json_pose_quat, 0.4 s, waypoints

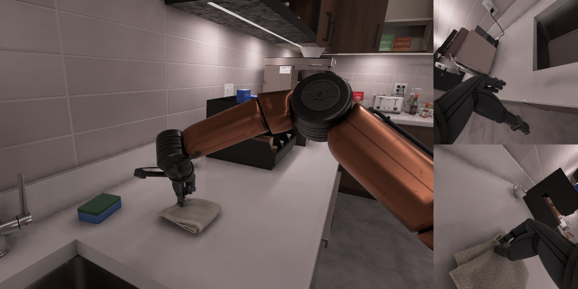R 321 -686 27, -3 -5 -100, -40 -91 6, 1, tips 13 29 105, 14 47 106, 5 37 62, -8 33 55. L 537 51 121, 0 0 -100, -100 0 0, 81, tips 13 10 103, 18 -89 104, 3 -89 105, -11 -90 102. Camera 417 -61 372, -28 -92 -28, -96 28 3
{"right": {"position": [0.321, -0.686, 0.027], "rotation": [0.028, 0.978, -0.206, -0.010], "gripper": 0.001, "thumb": [0.013, 0.029, 0.105], "index": [0.014, 0.047, 0.106], "middle": [0.005, 0.037, 0.062], "ring": [-0.008, 0.033, 0.055]}, "left": {"position": [0.537, 0.051, 0.121], "rotation": [0.000, 0.707, -0.707, 0.000], "gripper": 0.081, "thumb": [0.013, 0.010, 0.103], "index": [0.018, -0.089, 0.104], "middle": [0.003, -0.089, 0.105], "ring": [-0.011, -0.090, 0.102]}}

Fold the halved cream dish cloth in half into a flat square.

{"right": {"position": [0.322, -0.688, 0.026], "gripper": 0.000, "thumb": [0.013, 0.040, 0.101], "index": [0.016, 0.034, 0.101]}}
